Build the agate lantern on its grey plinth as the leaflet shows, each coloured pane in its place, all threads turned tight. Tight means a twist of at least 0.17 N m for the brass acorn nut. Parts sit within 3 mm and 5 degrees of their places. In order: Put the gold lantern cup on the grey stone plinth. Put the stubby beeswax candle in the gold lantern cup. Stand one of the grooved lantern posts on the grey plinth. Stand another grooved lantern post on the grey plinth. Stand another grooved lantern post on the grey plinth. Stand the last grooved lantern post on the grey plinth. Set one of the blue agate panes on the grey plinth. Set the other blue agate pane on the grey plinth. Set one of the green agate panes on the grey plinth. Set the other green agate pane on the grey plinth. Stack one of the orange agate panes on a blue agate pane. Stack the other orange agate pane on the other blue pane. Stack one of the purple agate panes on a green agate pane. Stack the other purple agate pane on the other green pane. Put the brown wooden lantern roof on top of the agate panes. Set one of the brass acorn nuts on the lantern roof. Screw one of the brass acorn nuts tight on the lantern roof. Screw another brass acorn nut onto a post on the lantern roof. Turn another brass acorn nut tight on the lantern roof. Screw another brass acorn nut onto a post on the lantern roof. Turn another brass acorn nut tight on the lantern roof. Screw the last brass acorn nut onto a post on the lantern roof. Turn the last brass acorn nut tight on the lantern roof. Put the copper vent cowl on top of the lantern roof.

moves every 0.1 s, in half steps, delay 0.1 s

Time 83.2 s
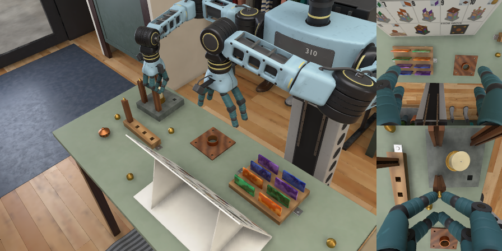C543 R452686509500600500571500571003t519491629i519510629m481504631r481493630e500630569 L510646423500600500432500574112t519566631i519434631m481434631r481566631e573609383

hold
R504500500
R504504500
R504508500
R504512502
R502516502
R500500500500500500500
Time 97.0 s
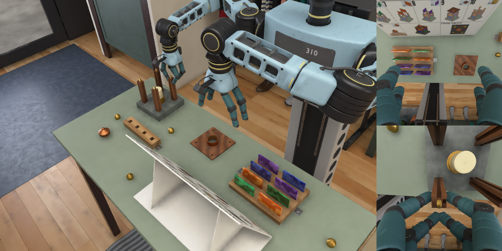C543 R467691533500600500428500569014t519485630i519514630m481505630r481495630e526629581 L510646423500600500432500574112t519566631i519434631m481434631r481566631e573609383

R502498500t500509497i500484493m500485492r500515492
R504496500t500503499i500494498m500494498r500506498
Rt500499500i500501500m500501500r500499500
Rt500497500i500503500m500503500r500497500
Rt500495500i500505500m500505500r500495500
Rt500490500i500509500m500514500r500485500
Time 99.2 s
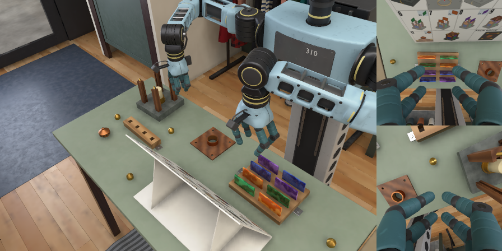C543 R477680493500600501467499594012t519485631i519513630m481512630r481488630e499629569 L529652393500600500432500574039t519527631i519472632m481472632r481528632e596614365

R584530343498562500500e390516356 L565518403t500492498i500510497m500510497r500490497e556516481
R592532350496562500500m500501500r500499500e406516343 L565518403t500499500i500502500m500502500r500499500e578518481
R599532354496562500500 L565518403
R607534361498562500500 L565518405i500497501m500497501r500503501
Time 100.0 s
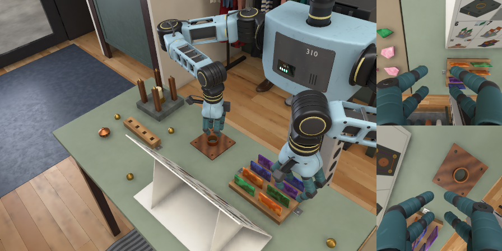C543 R507690447500600502534499594014t519485631i519515631m481516631r481484631e473635518 L549658362500600500432500574033t519525631i519475631m481475631r481525631e622621359

R636538392496558500500e541528331 L560516413
R633538401496554500500 L553514424
R624534415498550500500 L544512438
R598526436498540500500 L530508454
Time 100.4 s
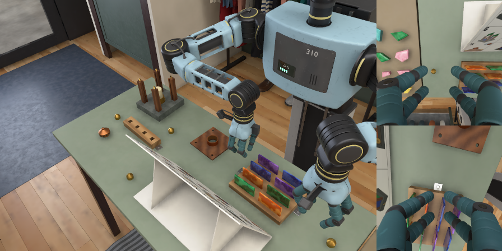C543 R528696429500600501562499578014t519485631i519515631m481516631r481484631e478640490 L558661348500600501432500574034t519525631i519475631m481475631r481525631e631624360

R572520458496528500500 L519504472
R540512477496516500500 L509502487
L504500496
hold
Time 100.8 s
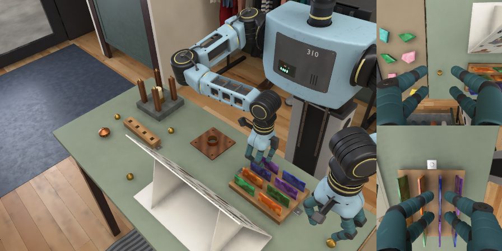C543 R540700422500600501574500568014t519485631i519515631m481516631r481484631e486643476 L561662342500600500432500574034t519525631i519475631m481475631r481525631e633625360

hold
hold
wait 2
L499496506
R498500504 L499496508
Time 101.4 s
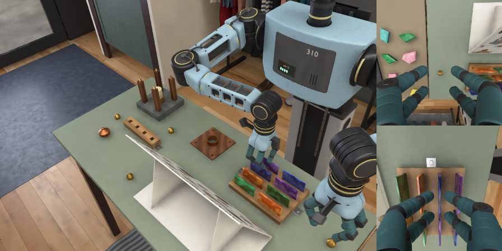C543 R540700421500600500574500567014t519485631i519515631m481516631r481484631e486643475 L561662342500600500432500574034t519525631i519475631m481475631r481525631e634625360

hold
R498500504
hold
hold
R500510504
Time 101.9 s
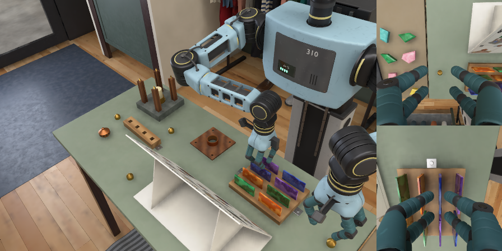C543 R540700421500600500574500567014t519485631i519515631m481516631r481484631e486643476 L561662343500600500432500574034t519525631i519475631m481475631r481525631e634625360

R501522506
R501538506
R501544506
R500542504
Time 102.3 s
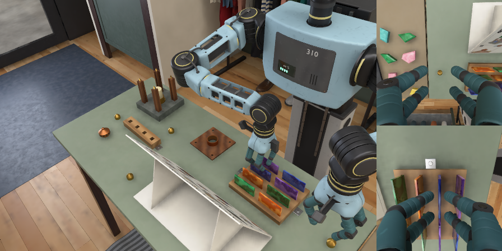C543 R540704422500600500574500567014t519485631i519515631m481516631r481484631e486645476 L561662343500600500432500574034t519525631i519475631m481475631r481525631e634625360

R500532504t500505500i500495500m500495500r500505500
R500522504
R500512502t500505500i500495500m500495500r500505500
Rt500505500i500495500m500495500r500505500
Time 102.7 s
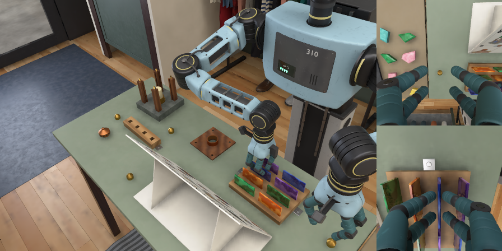C543 R540709422500600500574500567006t519489631i519511631m481512631r481488631e486647476 L561662343500600500432500574034t519525631i519475631m481475631r481525631e634625360

R502504502t500505500i500495500m500495500r500505500
Rt500503500i500499500m500495500r500505500
Rt500503499i500494498m500495498r500505498
Rt500509495i500484492m500486492r500514493
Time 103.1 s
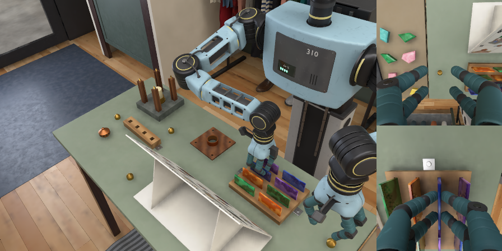C543 R540710422500600500574500567002t519492632i519510632m481509632r481491632e486648476 L561662343500600500432500574034t519525631i519475631m481475631r481525631e634625360

Rt500515491i500476486m500477486r500522487
Rt500516491i500474485m500475485r500524486
Rm500476486
R500498504
R500492504
R500484502
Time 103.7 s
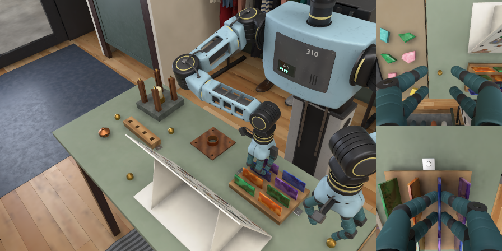C543 R540710422500600500574500567000t519493630i519508631m481508631r481493631e486648476 L561662343500600500432500574034t519525631i519475631m481475631r481525631e634625360

R500466502
R498454504
R489454513
R473462530
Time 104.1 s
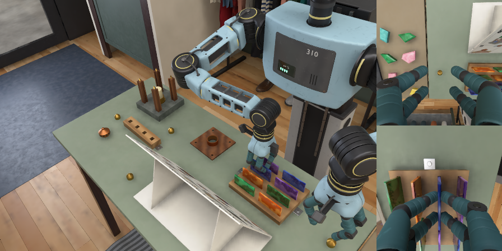C543 R540706422500600500574500567000t519493630i519508631m481508631r481493631e486646476 L561662343500600500432500574034t519525631i519475631m481475631r481525631e634625360

R447460556
R418454581
R398446603500498500500
R385440618
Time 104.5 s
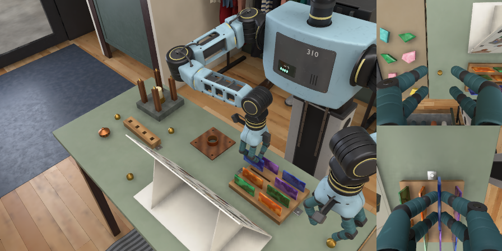C543 R533699429500600499574500567000t519493630i519508631m481508631r481493631e480643485 L561662342500600500432500574034t519525631i519475631m481475631r481525631e634625360

R378438626502498500500
R378438628
R376438628504498500500 L502498502
R376438628
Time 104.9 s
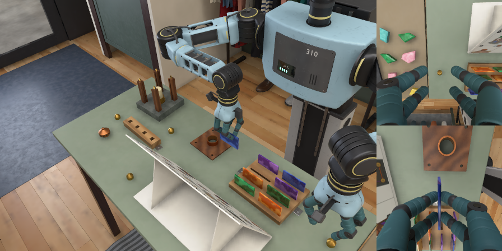C543 R514689447500600499573501568000t519493630i519508631m481508631r481493631e473637513 L561662343500600500432500574034t519525631i519475631m481475631r481525631e634625360

R374440629502496502500
R374442629
R374444629
R376444630504498500500
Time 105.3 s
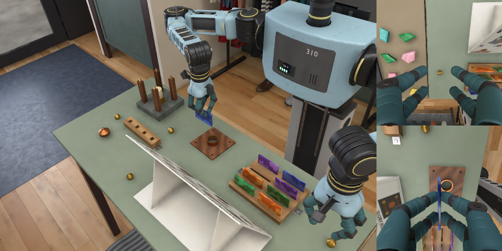C543 R493680467500600499572501569000t519493630i519508631m481508631r481493631e479632543 L561662343500600500432500574034t519525631i519475631m481475631r481525631e634625360

R374446631504498500500
R374448631
R372452631502498502500
R372458633502498502500
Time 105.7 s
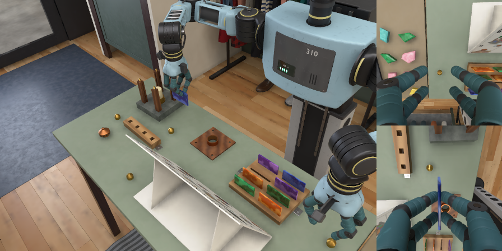C543 R473671487501600499572500570000t519493630i519508631m481508631r481493631e491629561 L561662343500600500432500574034t519525631i519475631m481475631r481525631e634625360

R372466633
R374476631502498502500e519502518
R389498617502498502500e509506509 Le500494500
R409520596
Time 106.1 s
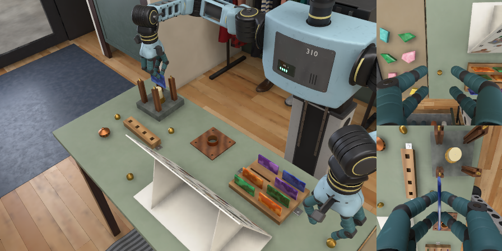C543 R452665508501600499571500571000t519493630i519508631m481508631r481493631e497628567 L561662343500600500432500574034t519525631i519475631m481475631r481525631e633625360

R442536563502498502500
R469544535
R489532515
R497518506
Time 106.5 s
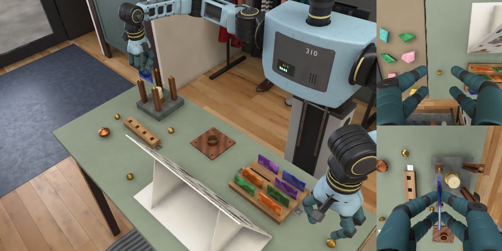C543 R440670520501600499570500571000t519493630i519508631m481508631r481493631e498629568 L561662343500600500432500574034t519525631i519475631m481475631r481525631e634624360

hold
hold
hold
hold
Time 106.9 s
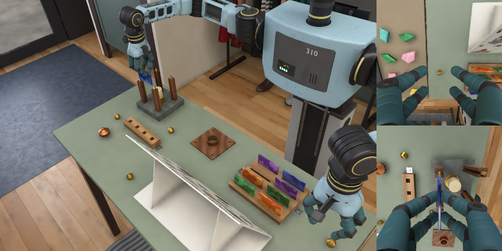C543 R439672521500600500570500572000t519493630i519508631m481508631r481493631e498629568 L561662343500600500432500574034t519525631i519475631m481475631r481525631e634624360

Rt500514493i500475485r500523486
hold
R504498498
hold
hold
R504498500
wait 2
R504500500
R504506500
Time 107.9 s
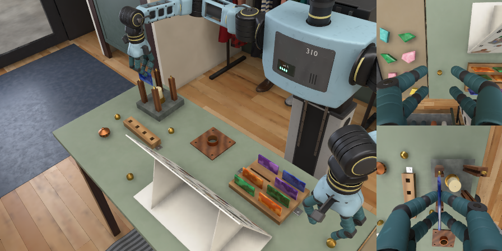C543 R440672520500600500570500572000t519493630i519508631m481508631r481493631e499629568 L561662343500600500432500574034t519525631i519475631m481475631r481525631e634624360

R504510502
R504512502
R502512502
R502512500
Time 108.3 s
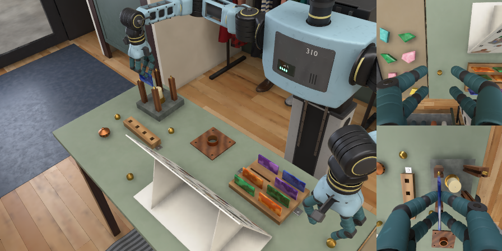C543 R440674521500600500570500571000t519493630i519508631m481508631r481493631e499629569 L561662343500600500432500574034t519525631i519475631m481475631r481525631e634624360

R502512500
R502512500
R502510500
R502508500
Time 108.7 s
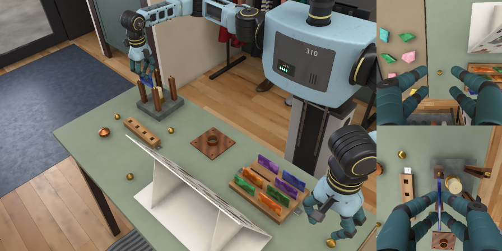C543 R440676521500600500570500571000t519493630i519508631m481508631r481493631e499629569 L561662343500600500432500574034t519525631i519475631m481475631r481525631e634624360

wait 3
R504498500
hold
hold
R502512500
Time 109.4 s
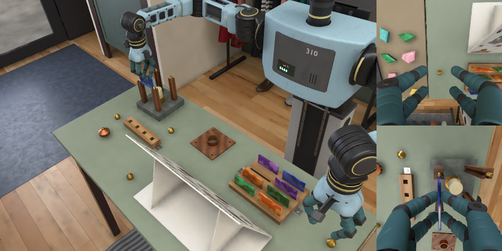C543 R440677521500600500570500572000t519493630i519508631m481508631r481493631e499629569 L561662343500600500432500574034t519525631i519475631m481475631r481525631e634624360

R502532500
R502560502
R502582502
R504596502
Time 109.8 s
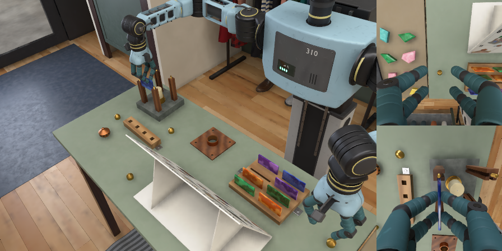C543 R440682521500600500570500572000t519493630i519508631m481508631r481493631e499629569 L561662343500600500432500574034t519525631i519475631m481475631r481525631e634624360

R504600500
R504586500
R504568500
R502542502
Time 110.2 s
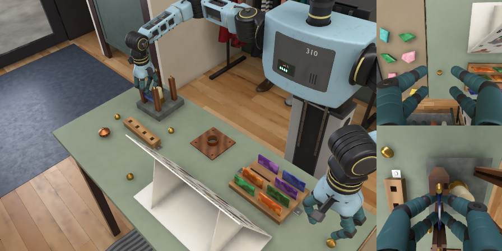C543 R440697521501600500570500572000t519493630i519508631m481508631r481493631e498629568 L561662343500600500432500574034t519525631i519475631m481475631r481525631e634624360

R502524502
hold
hold
hold
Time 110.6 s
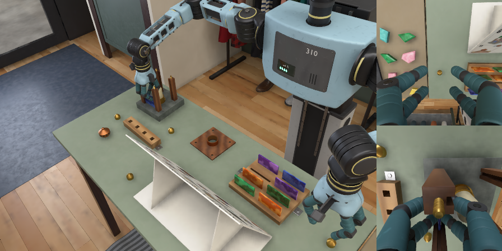C543 R440703521500600500570500572000t519493630i519508631m481508631r481493631e498630568 L561662343500600500432500574034t519525631i519475631m481475631r481525631e634624360

hold
Rt500510495i500480489m500481490r500518490
R502496500t500504499i500493497m500493497r500506497
Rt500499500i500501500m500501500r500499500
Rt500497500i500503500m500503500r500497500
R502496500t500495500i500505500m500505500r500496500
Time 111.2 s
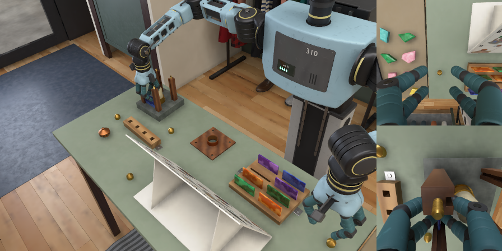C543 R440703521500600500570500572001t519492631i519509631m481509631r481491631e498630568 L561662343500600500432500574034t519525631i519475631m481475631r481525631e634624360

hold
Rr500497500
Ri500502500m500502500
R504496500t500499500r500498500
